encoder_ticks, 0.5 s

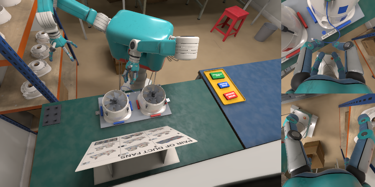R joints 142 97 -117 119 -62 90 -27, 368 -370 147, 0 0 -100, -35 -94 0, 126, tips 0 -85 115, 85 0 115, 0 85 115, -86 0 115. L joints 130 40 -92 136 -98 77 85, 357 60 80, 55 0 -84, 64 -64 42, 32, tips 0 22 123, 23 0 124, 0 -23 123, -22 0 123. Torso joints 266. Base. Camera 839 271 764, -52 -14 -84, -35 93 6
3668,3157,714,3407,1344,3076,1737,126,0,-85,115,85,0,115,0,85,115,-86,0,115,3530,2503,1002,3598,930,2926,3021,32,0,22,123,23,0,124,0,-23,123,-22,0,123,266,0,0,2048

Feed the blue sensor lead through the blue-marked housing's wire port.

3668,3158,714,3407,1343,3076,1737,126,0,-85,115,85,0,115,0,86,116,-86,0,115,3471,2494,958,3571,851,2911,3033,31,0,23,123,23,0,123,0,-22,123,-22,0,123,265,0,0,2048
